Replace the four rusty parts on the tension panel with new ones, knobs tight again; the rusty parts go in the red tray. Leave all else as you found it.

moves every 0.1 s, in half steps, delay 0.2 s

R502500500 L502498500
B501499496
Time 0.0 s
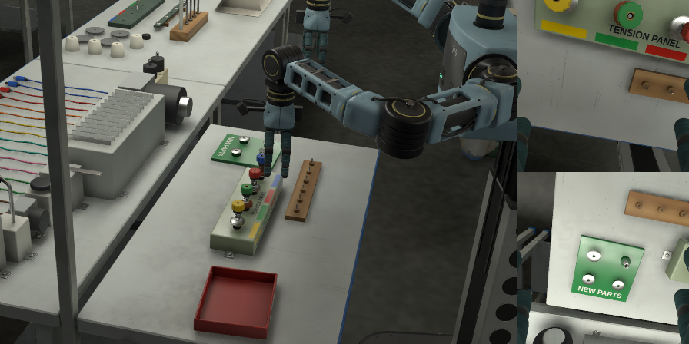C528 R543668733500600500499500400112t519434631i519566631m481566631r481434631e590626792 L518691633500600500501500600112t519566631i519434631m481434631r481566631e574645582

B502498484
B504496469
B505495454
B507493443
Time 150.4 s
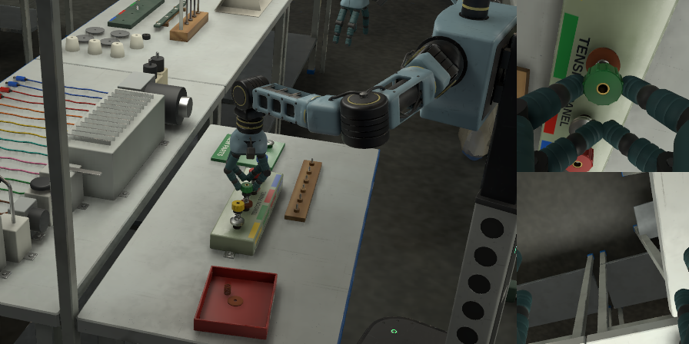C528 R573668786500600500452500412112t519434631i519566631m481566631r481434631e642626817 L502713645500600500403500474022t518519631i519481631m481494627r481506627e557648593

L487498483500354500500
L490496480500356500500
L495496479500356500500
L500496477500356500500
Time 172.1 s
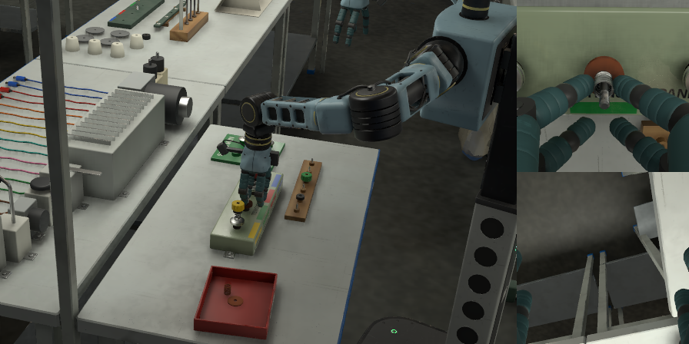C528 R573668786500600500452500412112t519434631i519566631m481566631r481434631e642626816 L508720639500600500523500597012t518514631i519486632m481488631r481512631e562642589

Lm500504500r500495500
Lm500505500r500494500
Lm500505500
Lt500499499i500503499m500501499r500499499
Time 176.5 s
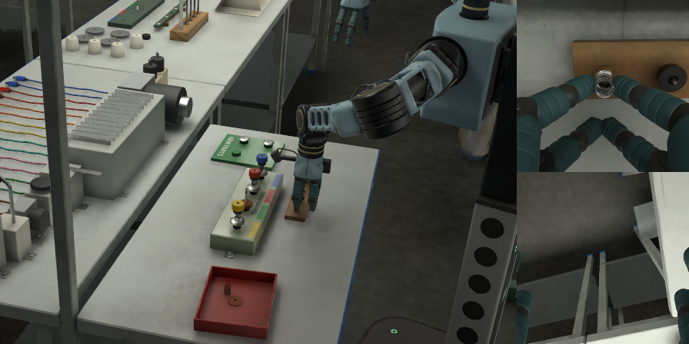C528 R573668786500600500452500412112t519434631i519566631m481566631r481434631e642626816 L539730651500600500522500597009t518513631i519488631m481494630r481505631e564640588

Lt500496498i500507497m500506497r500493497
Lt500498499i500502499m500502499r500498499
Lt500501500i500499500m500499500r500501500
L502496501t500501500i500499500m500499500
L502480501t500503500i500497500m500497500r500503500
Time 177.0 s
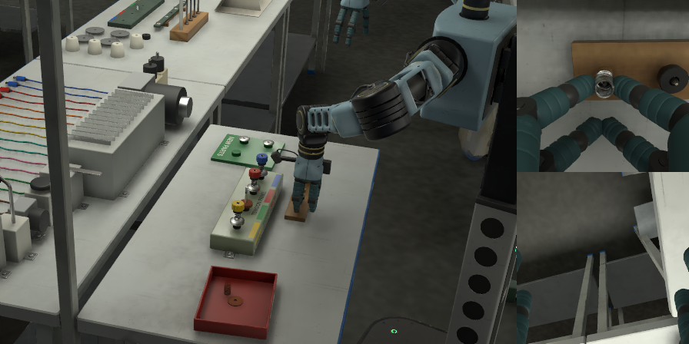C528 R573668786500600500452500412112t519434631i519566631m481566631r481434631e642626817 L539730651500600500523500597010t518513630i519487631m481493631r481506631e564640588

L500460500t500506500i500494500m500492500r500508500
L489442494t500516500i500485500m500482500r500520500
L470434488t500511500i500488500m500483500
L437428474t500507500
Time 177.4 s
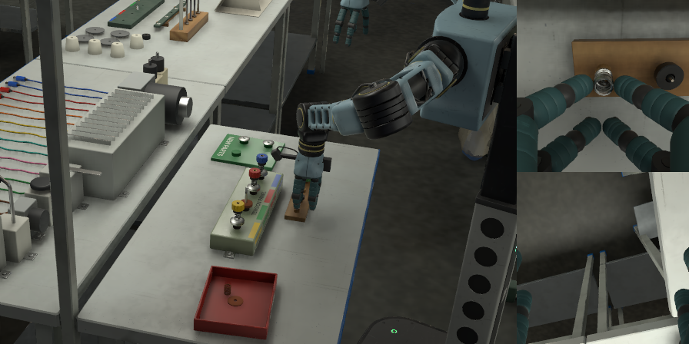C528 R573668786500600500452500412112t519434631i519566631m481566631r481434631e642626817 L539726652500600500523500597019t518518631i519483631m481488631r481511631e565638587

L407428463
L389432455
L385438454
L398454458m500499500
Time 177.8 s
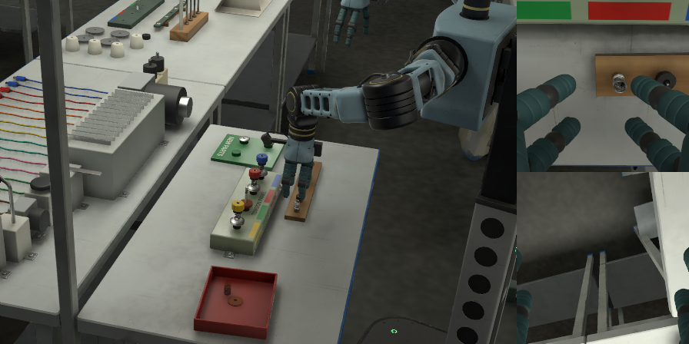C528 R573668786500600500452500412112t519434631i519566631m481566631r481434631e642626817 L528715647500600500523500597039t518527631i519473631m481474631r481527631e567635587

L416474467
L445504476
L469532487
L487556494
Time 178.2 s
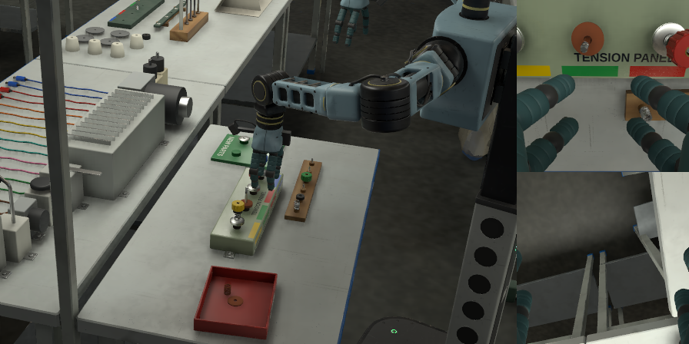C528 R573668786500600500452500412112t519434631i519566631m481566631r481434631e642626817 L511708641500600500523499597039t518527631i519472631m481473631r481527631e564638588

L496568499
L503568499
L504558499
L503538499
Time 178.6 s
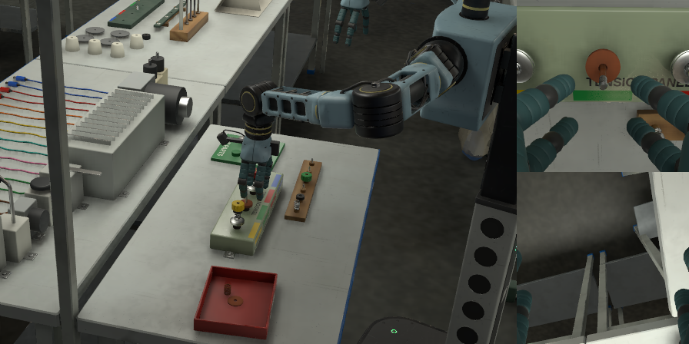C528 R573668786500600500452500412112t519434631i519566631m481566631r481434631e642626817 L508717639500600500523500597039t518527631i519472631m481473631r481527631e562642589

hold
hold
hold
hold
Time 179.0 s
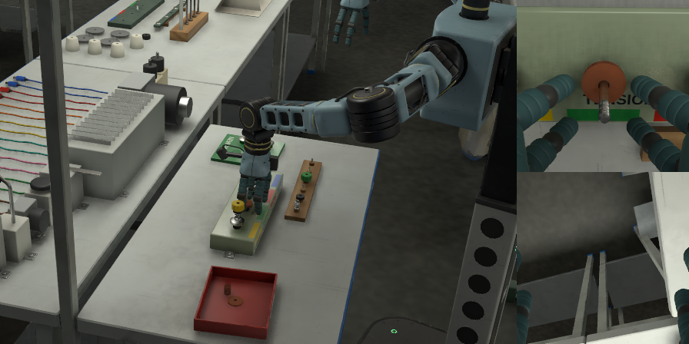C528 R573668786500600500452500412112t519434631i519566631m481566631r481434631e642626817 L508723639500600500523500597039t518527631i519472631m481473631r481527631e561643590

Lt500490500i500511500m500510500r500490500
Lt500498500i500505499m500504499r500495499
L504498501t500497500i500504500m500503500r500496500
Lt500501500m500504500r500495500
hold
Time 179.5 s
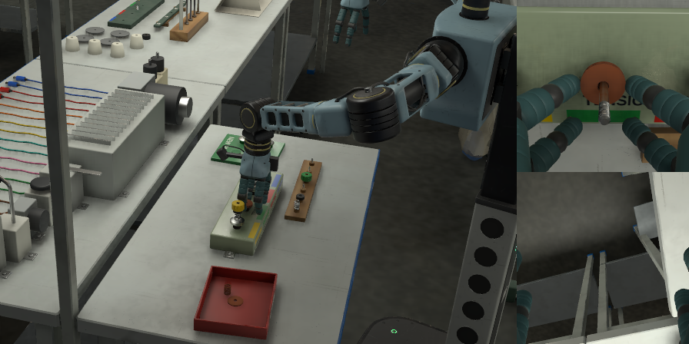C528 R573668786500600500452500412112t519434631i519566631m481566631r481434631e642626816 L508723639500600500523500597030t518524631i519477631m481478631r481522631e561643590

L502498501
Lt500499500i500503500m500501500r500499500
Lt500495499i500508498m500505498r500495498
Lt500494498i500510497m500507497r500493497
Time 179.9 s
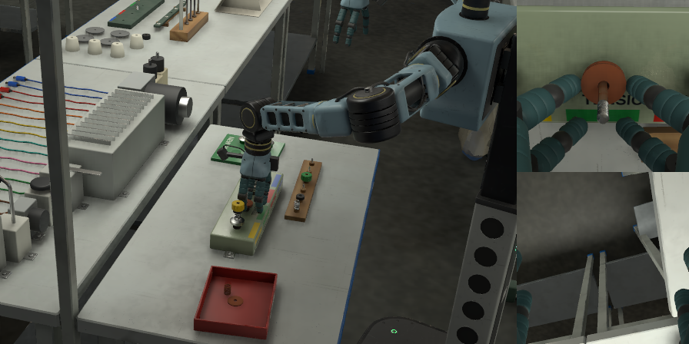C528 R573668786500600500452500412112t519434631i519566631m481566631r481434631e642626816 L508723639500600500523500597031t518524631i519477631m481481631r481518631e561643590

hold
Lt500494499i500510497m500505499r500495499
hold
Lr500498500
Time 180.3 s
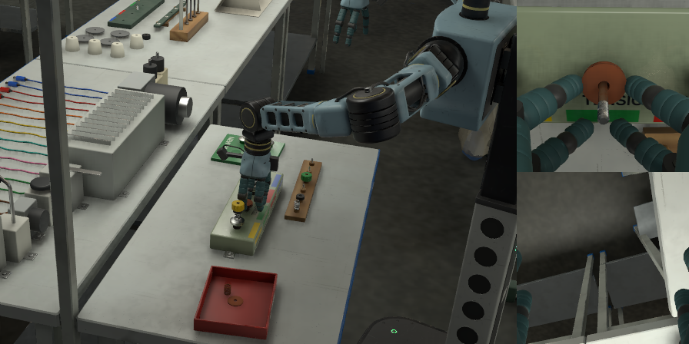C528 R573668786500600500452500412112t519434631i519566631m481566631r481434631e642626816 L508723639500600500523500597028t518522630i519479631m481487628r481512629e561643590

hold
L502490501
L502476501
L502460501
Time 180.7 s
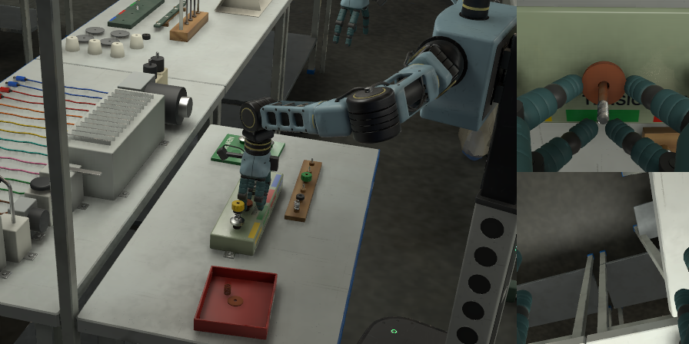C528 R573668786500600500452500412112t519434631i519566631m481566631r481434631e642626816 L508723639500600500523500597027t518522631i519479631m481489628r481510629e561643590

L504448499
L504442499
L503440499
L501440496
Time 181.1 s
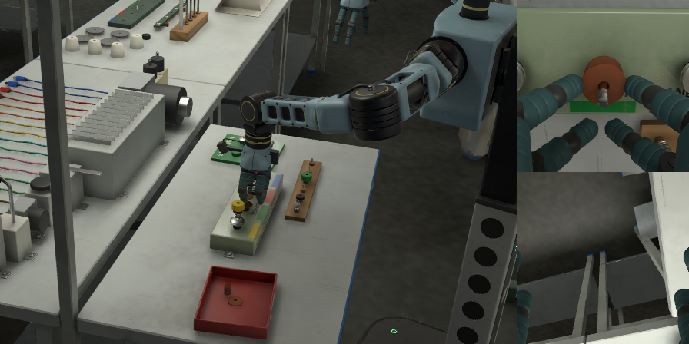C528 R573668786500600500452500412112t519434631i519566631m481566631r481434631e642626816 L508717639500600500523500597027t518522631i519479631m481489628r481510629e562640589

L500438487500498500500
L498444470500494500500e518484490
L494456445500492500500
L490476414501488498500
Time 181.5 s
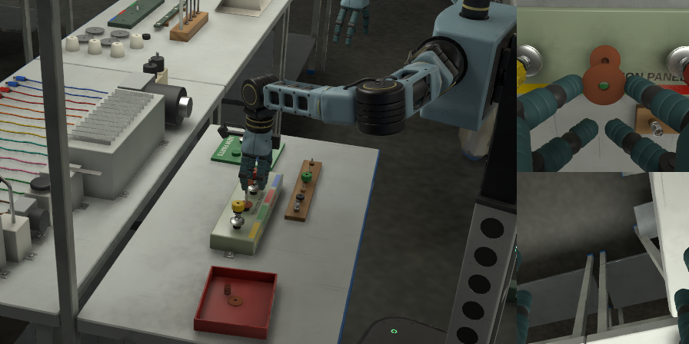C528 R573668786500600500452500412112t519434631i519566631m481566631r481434631e642626816 L508707638499600500522500598027t518522631i519479631m481489628r481510629e565637588

L485498385501486498500
L484518365500484500500
L481530356499484502500
L479536353497484501500
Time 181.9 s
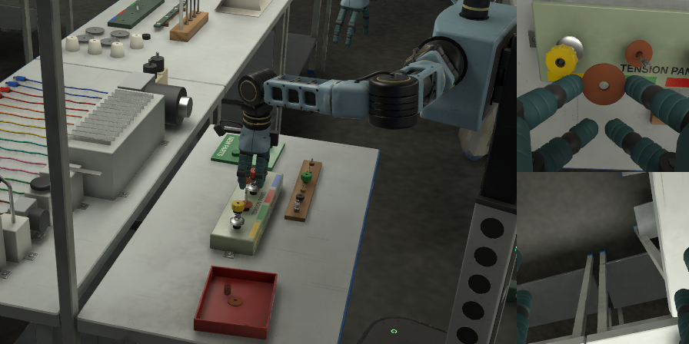C528 R573668786500600500452500412112t519434631i519566631m481566631r481434631e642626816 L505704624500600501515499599027t518522631i519479631m481489628r481510629e571632585

L479538353497484501500
L481540354497482501500
L481542354499482502500
L481542354497482501500
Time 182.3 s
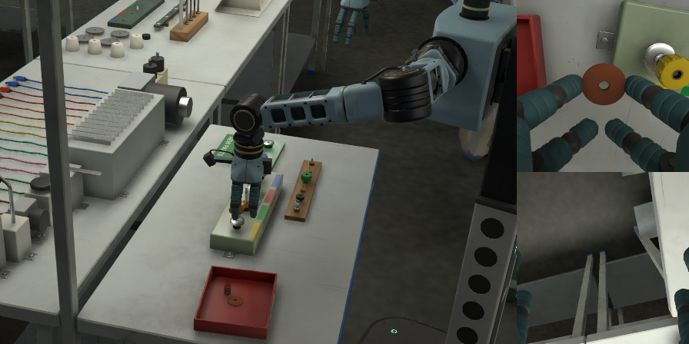C528 R573668786500600500452500412112t519434631i519566631m481566631r481434631e642626816 L502710600500600501506499600027t518522631i519479631m481489628r481510629e573631585

L481542354497484501500
L482542362497484501500
L483546378497486501500
L488548407497488501500
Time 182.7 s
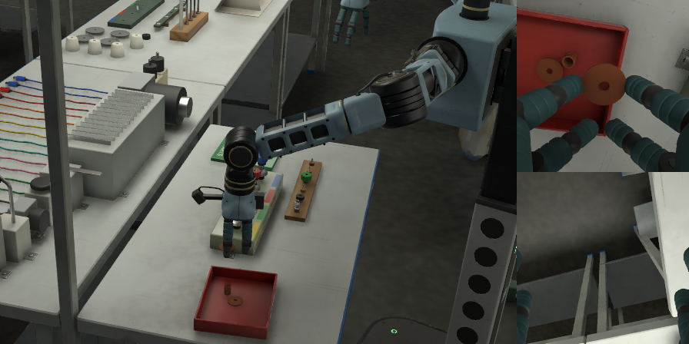C528 R573668786500600500452500412112t519434631i519566631m481566631r481434631e642626816 L498717575500600501496499600027t518522631i519479631m481489628r481509629e568636586

L493548440497490501500
L498538470
L500524487
hold
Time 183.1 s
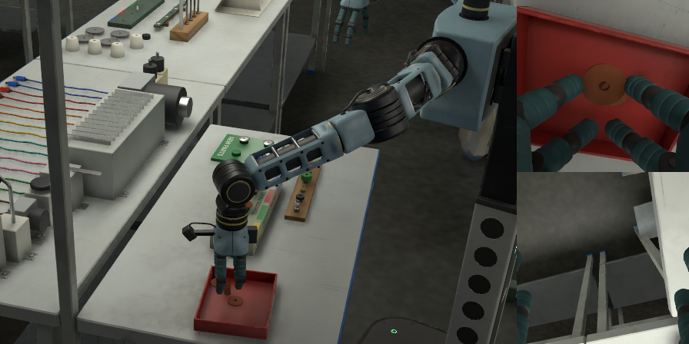C528 R573668786500600500452500412112t519434631i519566631m481566631r481434631e642626817 L496725560500600501489499599027t518522631i519479631m481489628r481509629e562645589

hold
hold
hold
hold
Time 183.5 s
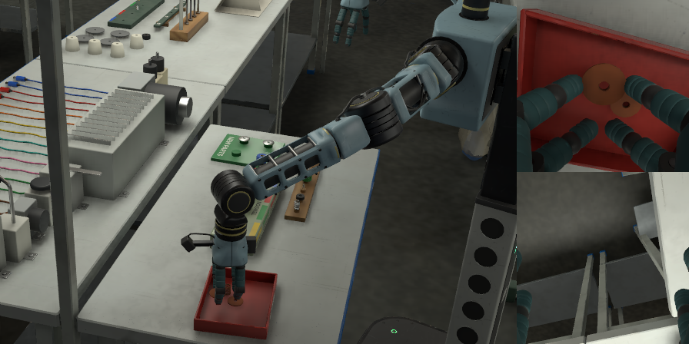C528 R573668786500600500452500412112t519434631i519566631m481566631r481434631e642626817 L495727559500600500488500599027t518522631i519479631m481489628r481509629e561646590

L503498503
hold
L503498503
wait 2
L503514503
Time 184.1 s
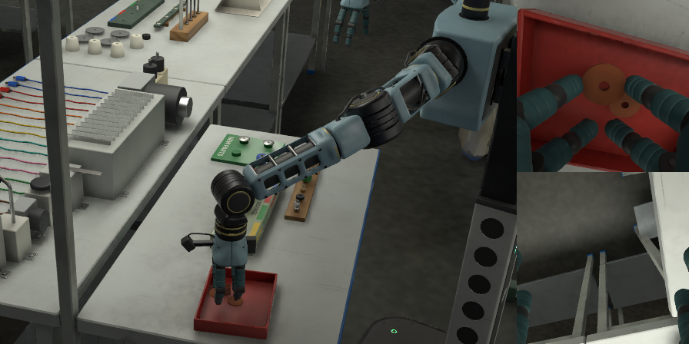C528 R573668786500600500452500412112t519434631i519566631m481566631r481434631e642626817 L495727559500600500488500599027t518522631i519479631m481489628r481509629e561646590

L502528505
L502536505
L503532503
L501520503
hold
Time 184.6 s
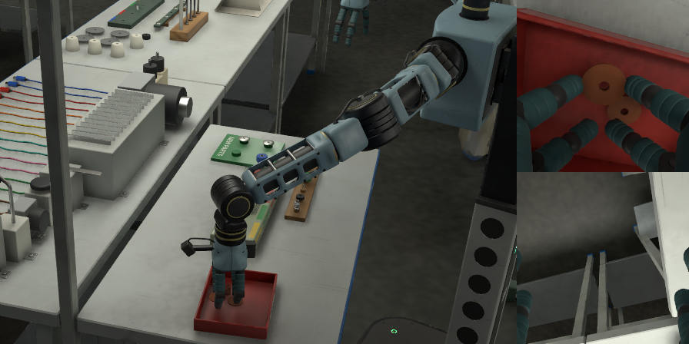C528 R573668786500600500452500412112t519434631i519566631m481566631r481434631e642626817 L495732560500600500488500599027t518522631i519479631m481489628r481509629e560648591

hold
L504498501
hold
hold
Lt500497499i500505499
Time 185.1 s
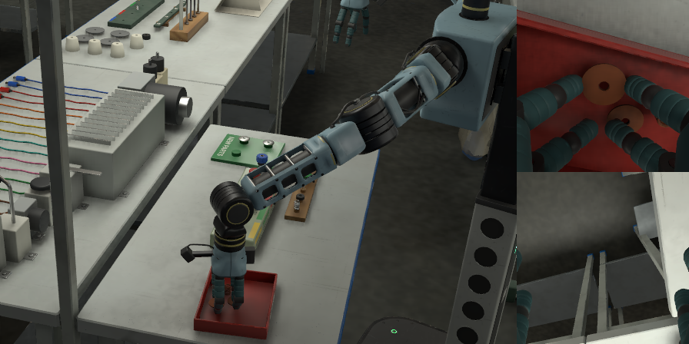C528 R573668786500600500452500412112t519434631i519566631m481566631r481434631e642626817 L495734560500600500488500599027t518522631i519479631m481489628r481509629e559649591

Lt500501500i500501500
Lt500502500i500498500m500498500r500502500
L502494501t500504500i500496500m500495500r500505500
L502480501t500506500i500493500m500488501r500514501
L504460501m500487502r500514502
